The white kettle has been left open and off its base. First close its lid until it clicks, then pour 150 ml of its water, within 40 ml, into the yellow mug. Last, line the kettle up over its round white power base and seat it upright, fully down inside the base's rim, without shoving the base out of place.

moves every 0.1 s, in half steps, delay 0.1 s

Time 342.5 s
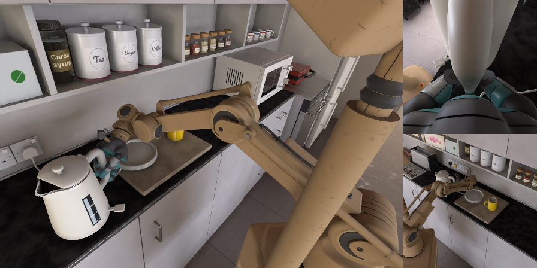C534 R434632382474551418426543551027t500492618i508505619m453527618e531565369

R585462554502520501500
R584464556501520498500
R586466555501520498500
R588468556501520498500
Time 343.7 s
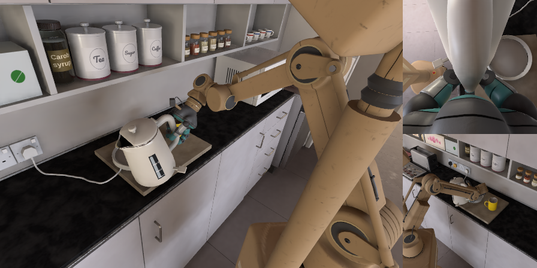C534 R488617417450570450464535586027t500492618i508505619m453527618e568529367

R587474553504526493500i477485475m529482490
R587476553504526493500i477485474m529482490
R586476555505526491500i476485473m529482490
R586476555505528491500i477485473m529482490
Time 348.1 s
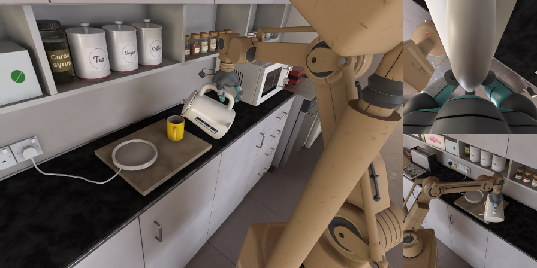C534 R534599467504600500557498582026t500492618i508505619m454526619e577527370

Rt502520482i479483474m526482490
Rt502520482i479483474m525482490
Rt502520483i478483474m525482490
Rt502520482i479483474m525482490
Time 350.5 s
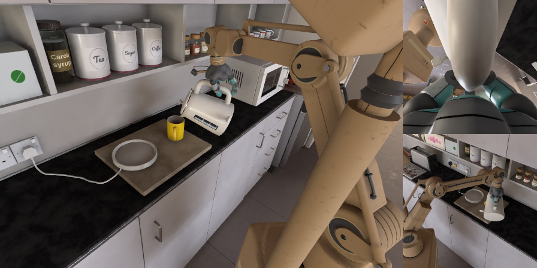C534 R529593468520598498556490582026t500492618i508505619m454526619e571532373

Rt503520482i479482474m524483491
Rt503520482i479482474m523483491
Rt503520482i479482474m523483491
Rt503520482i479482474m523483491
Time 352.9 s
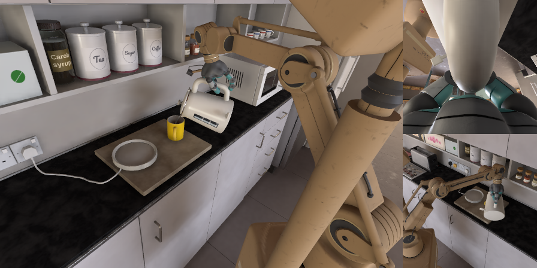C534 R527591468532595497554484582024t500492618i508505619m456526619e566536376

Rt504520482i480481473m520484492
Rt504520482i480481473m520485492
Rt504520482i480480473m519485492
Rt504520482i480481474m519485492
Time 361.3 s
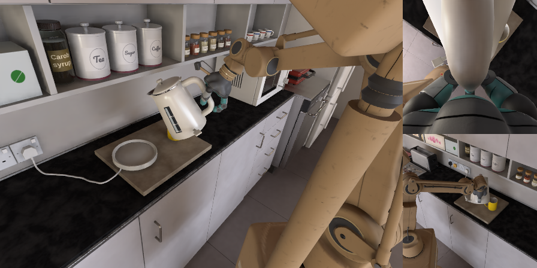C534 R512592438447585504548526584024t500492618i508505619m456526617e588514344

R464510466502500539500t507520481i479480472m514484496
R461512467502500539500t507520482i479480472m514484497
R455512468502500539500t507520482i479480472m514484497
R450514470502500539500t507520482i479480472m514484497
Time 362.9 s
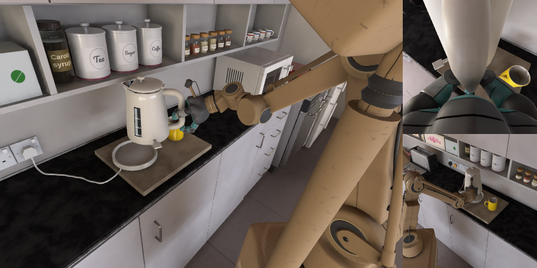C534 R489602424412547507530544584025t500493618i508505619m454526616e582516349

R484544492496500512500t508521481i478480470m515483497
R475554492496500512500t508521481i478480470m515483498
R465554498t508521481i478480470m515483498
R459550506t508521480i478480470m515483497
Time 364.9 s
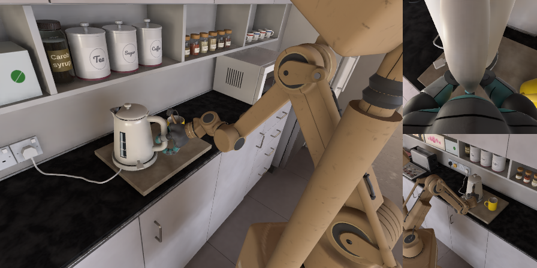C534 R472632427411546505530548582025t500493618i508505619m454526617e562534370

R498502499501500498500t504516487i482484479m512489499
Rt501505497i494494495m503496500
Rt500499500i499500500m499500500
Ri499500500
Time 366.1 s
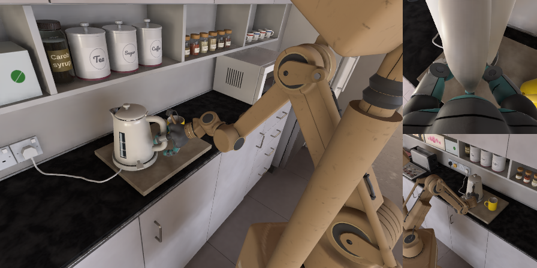C534 R472632427412547506530548583050t500476619i517510620m446531619e562534370

Rm502499500
hold
Rm503498500
Rm503498501
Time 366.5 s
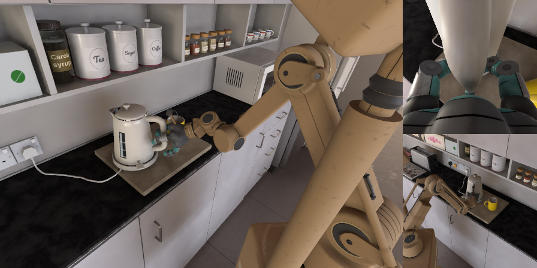C534 R472632427412546506530548583065t500467620i528516619m446531619e562534370

Rm503498501
Rm503498500
Rm503498500
Rm503498500
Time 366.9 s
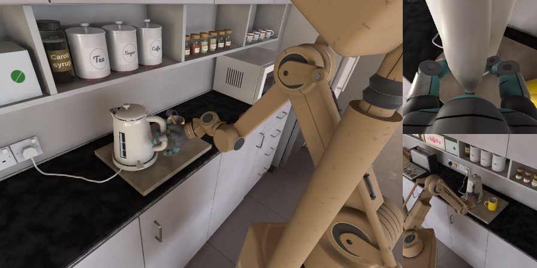C534 R472632427412546506530548583063t500467620i529517619m449530620e562534370

R500500500m503498500
Rm503498500
Rm503498500
Rm503498500
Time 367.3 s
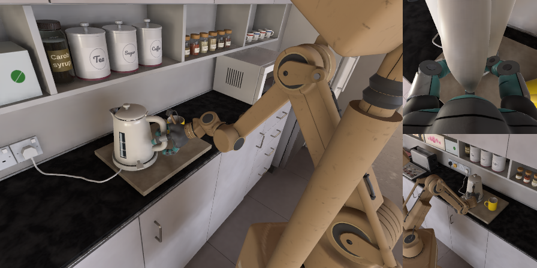C534 R472632427412546506530548583061t500467620i529517619m452528619e562535370

Rt500498500i502501500m499500500
R509496500t500491500i508505500m494503500
R519494498t500488500i511506500m490506500
R533488497t500486500i513507500m488507500
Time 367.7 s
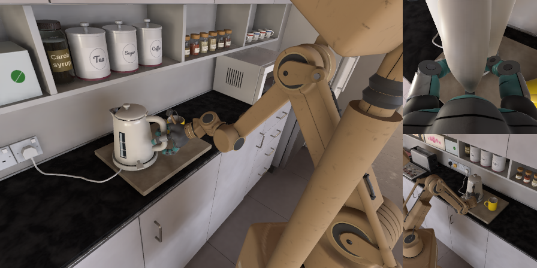C534 R473632427412547506530548583063t500464620i530518619m452528620e562534370

R547482497t500487500i512507500m490506500
R554470496m494503500
R554458496i505503500m498501500
R552448495m501500500
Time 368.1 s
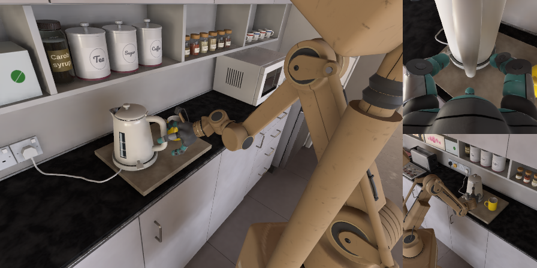C534 R481628426412546506530548583091t500449620i543525619m441534620e567530368

R552440495m502499500
R545444496m503498500
R535456498
R521474499m503498500
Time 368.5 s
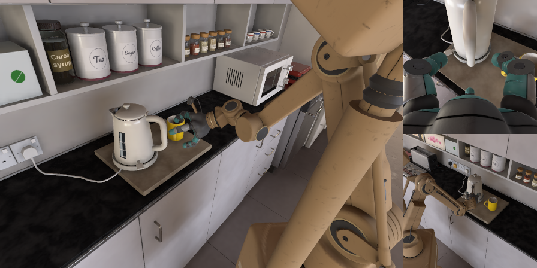C534 R492617425412547506530547583094t500447620i545526619m442534620e577522360

R509488500
Rm503498500
Rm503498500
Rm503498500
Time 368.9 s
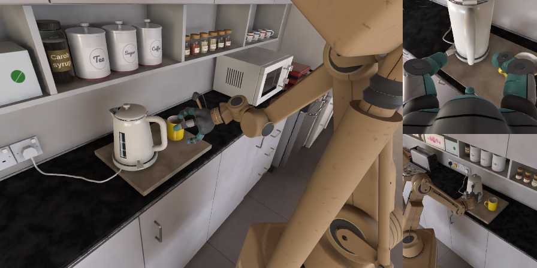C534 R495614425412547505530548583091t500447620i545526619m445532620e579520357

Rm503498500
Rm503498500
Rm503498500
Rm503498500
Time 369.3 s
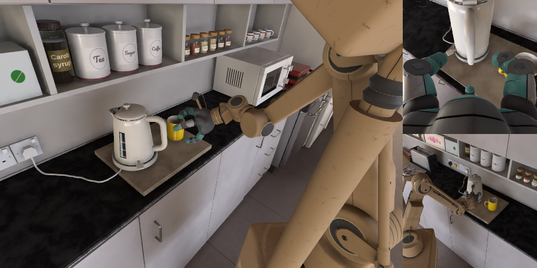C534 R495614425412546506530548583089t500447620i545526619m448530620e579520357

Rm503498500
Rm503498500
Rm503498500
Rm503498500
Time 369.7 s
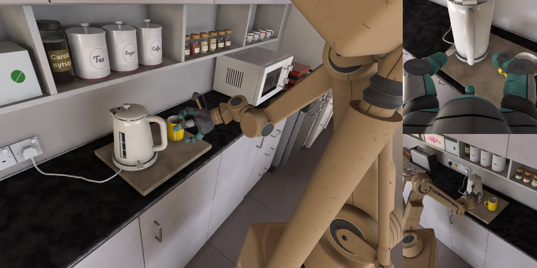C534 R495614425412546506530548583087t500447620i545526619m451528620e579520357

Rm503498500
hold
hold
hold
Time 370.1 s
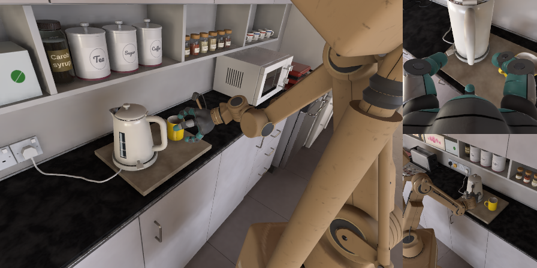C534 R495614425412546506530548583084t500447620i545526619m454527620e579520357

hold
hold
hold
hold
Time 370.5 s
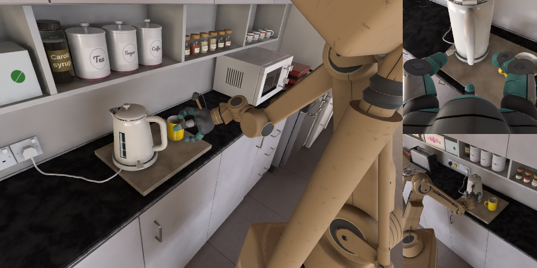C534 R495614425412546506530548583084t500447620i545526619m454526620e579520357

done
